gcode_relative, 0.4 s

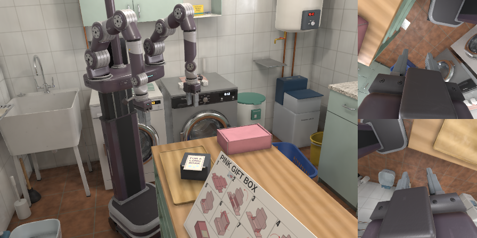R 344 -135 168, 1 0 -100, 100 -3 1, 45. L 351 204 171, 0 0 -100, -100 2 0, 45. Base. Camera 1463 -893 746, -69 61 -39, 68 73 -6

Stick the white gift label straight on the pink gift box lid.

T1 G91 G1 X-0.2 Y-0.2 Z0.0
T2 G91 G1 X0.0 Y0.0 Z0.1
M100 (base) -8.6 -22.3 1.3
